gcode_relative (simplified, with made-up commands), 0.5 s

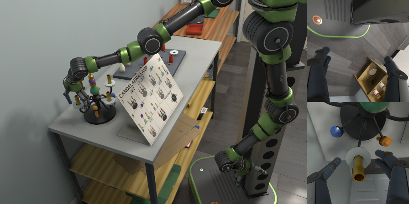R 810 -180 932, 0 1 -100, -84 54 0, 82, tips 0 -50 145, 12 49 147, -12 49 147. L 20 222 594, -39 0 -92, -92 0 39, 126, tips 0 75 145, 12 -74 147, -12 -74 147. Base. Camera 559 1006 1810, -9 -78 -62, -98 17 -7

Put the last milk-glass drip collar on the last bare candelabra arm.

T1 G91 G1 X-15.0 Y-13.6 Z100.5 A0.2 B0.1 C-0.3 S82.8
